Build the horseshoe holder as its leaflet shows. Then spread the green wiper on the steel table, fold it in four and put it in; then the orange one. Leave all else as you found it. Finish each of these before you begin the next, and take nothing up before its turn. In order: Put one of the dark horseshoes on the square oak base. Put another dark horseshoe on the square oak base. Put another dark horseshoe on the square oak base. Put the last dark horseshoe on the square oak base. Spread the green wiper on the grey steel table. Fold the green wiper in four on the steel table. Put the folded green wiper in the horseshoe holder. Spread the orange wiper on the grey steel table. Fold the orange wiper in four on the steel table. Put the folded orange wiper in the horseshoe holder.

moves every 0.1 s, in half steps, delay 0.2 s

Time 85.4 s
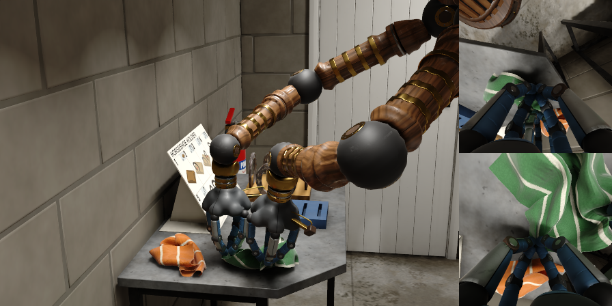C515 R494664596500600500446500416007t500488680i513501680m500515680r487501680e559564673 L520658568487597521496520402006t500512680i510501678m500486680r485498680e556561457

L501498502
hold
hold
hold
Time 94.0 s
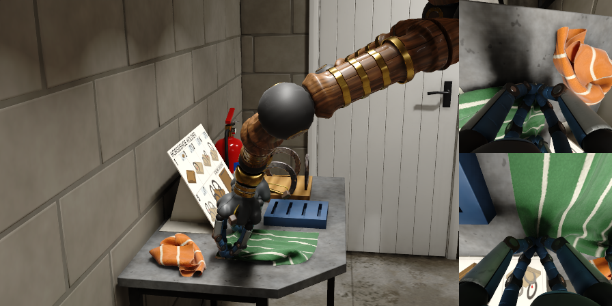C515 R504668644473596506419480445007t500488680i512501680m500514680r487500680e586565716 L494668599473596506419480445006t500512680i510501678m500486680r485499680e527551504

R499500504t500500497i498499496m500497496r503500496 L498500494t500501497i502499498m500504495r504501495
R498500505t500483499i521499499m500519499r480500499 L496500495t500523502i523499501m500481499r482501499
R499498504t500465500i536499501m500527499r468500500 L496500495t500533500i535499502m500467500r472501499
R500498506t500471500i531499500m500532500r468500500 L496498495i534499502m500467501r467501501
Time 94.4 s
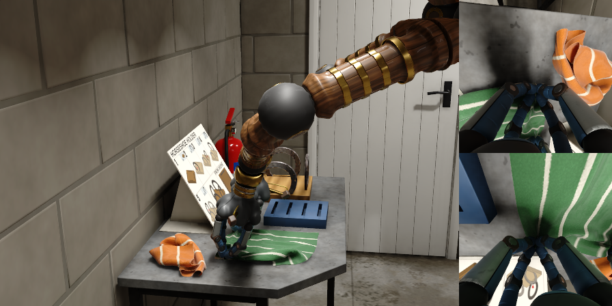C515 R504668645473596506419480445009t500486679i513501679m500515679r486500679e586565716 L493668599473596506419480445008t500513679i512501677m500485679r485499679e527551503

R500500506t500481499i522500500m500523501r477500500 L496498493t500519498i522499501m500478500
R500504506t500483500i514500500r489500500 L496502493i515499500m500486500
R498502507t500484500i512500500 L496502493i511499501m500489501
R498504507t500485501i511500501 L496504493t500501500i510500501m501491501
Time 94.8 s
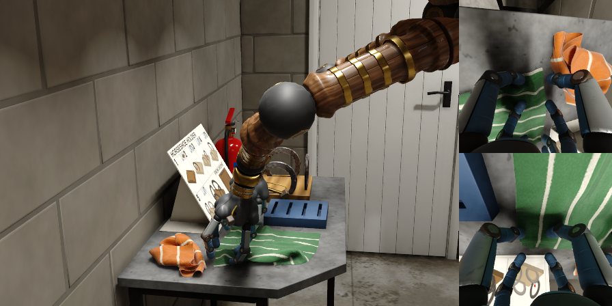C515 R503668647473596506419480445069t500458677i543500678m500546679r453500679e586564716 L492668598473596506419480445072t500547679i544500678m500455678r453500679e527551503

R501502504i509500501 L498502494i508500502m501492501
R513486500t500497502i500500501m500495499r504500499 L510484492i508500502
R528464497t500504500i492500499m500491497r509500497 L527462491m501495502
R544436493t500511499i485500497m500487496r513500496e512472528 L540436488i500500501m500501501e495464474
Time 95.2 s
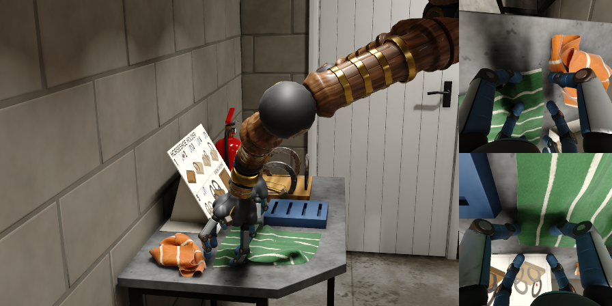C515 R503667648473596506419481445084t500445677i552500678m500549679r451500679e587564717 L492667597473596506419481445082t500550679i551500678m500448678r451500679e527551502

R554418490500498500500e511460532 L552418486i495500500m500505500e492454471
R557412493501486496500t500498502i505500502m500509502r492500502e508450535 L555414481499494496500e496456470
R556414498503472490500t500497502e503438535 L555416477499488492500e499460471
R554416505504464488500e501424534 L550416474498482488500i498500500e498460469
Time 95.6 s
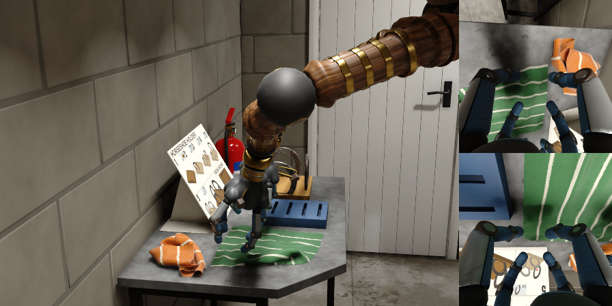C515 R512653646473596505420480444064t500454677i540500676m500537676r462500675e590559723 L501653594472596506419480444082t500550679i553500679m500448679r451500679e526543496

R557416506504458486500 L550416472497480486500e501464472
R558416508506454485500 L549416471497480486500e502462470
R559414505506454485500 L550414468498480488500e503458472
R559414505505454484500 L550416468497478486500e505464471
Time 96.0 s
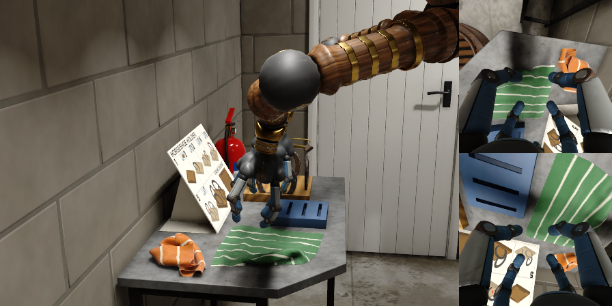C515 R525635647479598501438488422079t500450679i549500679m500549679r451500678e592543732 L512634588479598502426486434081t500550679i550500679m500450679r451500679e527535488

R559416505505454484500 L551416470499478485500e506462475
R557416506506456485500 L551416470499480485500e508464474
R557414506506456485500 L550416468497480486500e509466476
R557414506503454484500 L551416470497480486500e509464476
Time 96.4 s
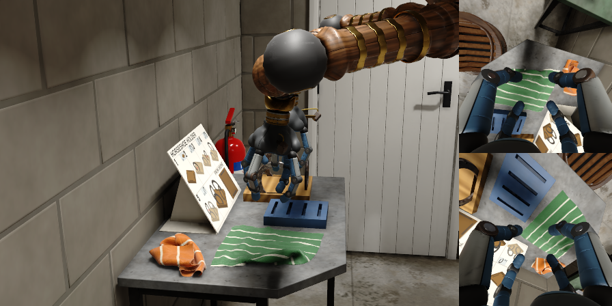C515 R538616649489599500468497405080t500450679i549500679m500550679r451500678e593524737 L523616581488599500437492423081t500550679i550500679m500450679r451500679e528526481

R555418507503456484500 L549418471497480486500e510466473
R546434503504464488500 L540432476498484488500e509474482
R534452501503474490500 L528452482499488492500e507480489
R517474501502486493500 L516476490
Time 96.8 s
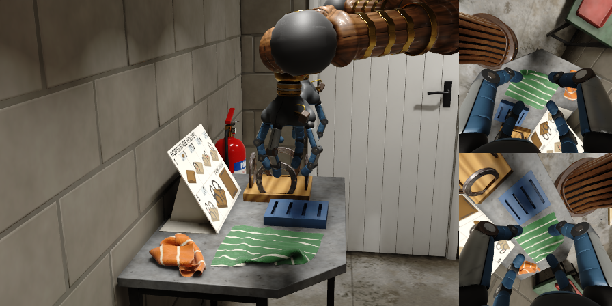C515 R550598650499600501500501400080t500450679i549500679m500550679r451500678e597507740 L534598575497600497448496415081t500550679i550500679m500450679r451500679e531518474

L505492496499498496500
hold
R502500499
L503502501500498500500
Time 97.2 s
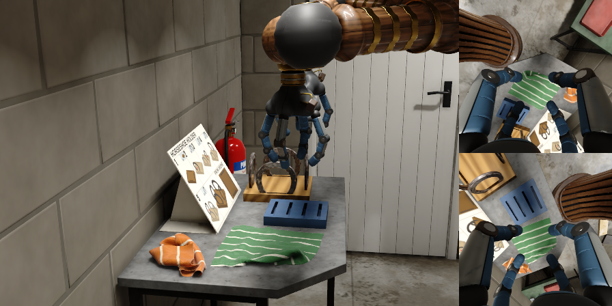C515 R553594651502600503509503400080t500450679i549500679m500550679r451500678e598502740 L537594573501600497452498412081t500550679i550500679m500450679r451500679e532515471

L504520507508490499500
L503546514517480501500
L503572520523468500500
L505590526529460499500e541606460
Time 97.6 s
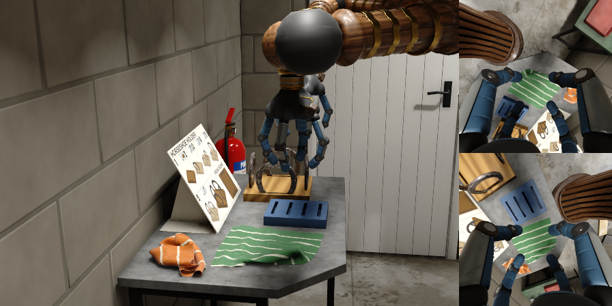C515 R553594651502600503509502400080t500450679i549500679m500550679r451500678e598502740 L537597575501600501457501410081t500550679i550500679m500450679r450500679e532517471

L504598530534458499500e555616458
L505598532534456499500e568626458
L507598532534456499500e582630461
L506600530534456501500e597632467
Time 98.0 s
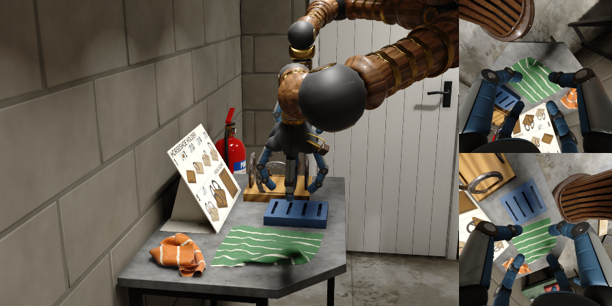C515 R553594651502600503509503400080t500450679i549500679m500550679r451500678e598502740 L537617582499597523485522404080t500550679i550500679m500450679r450500679e541539463

L507600532534456501500
L507598532534458499500
L503590528523470500500
L500582525513482502500
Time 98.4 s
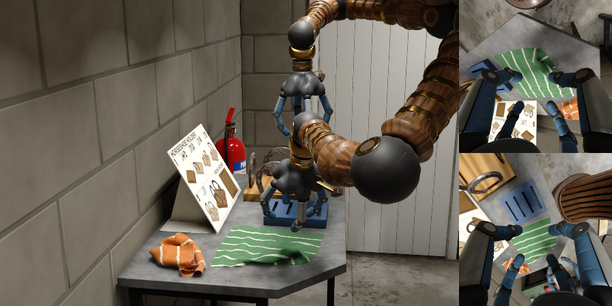C515 R553594651502600503509503400080t500450679i549500679m500550679r451500678e598502740 L537639589489589544516545412080t500550679i550500679m500450679r450500679e561568456

L497574522
L496566518503498501500
L498546513
L499528511
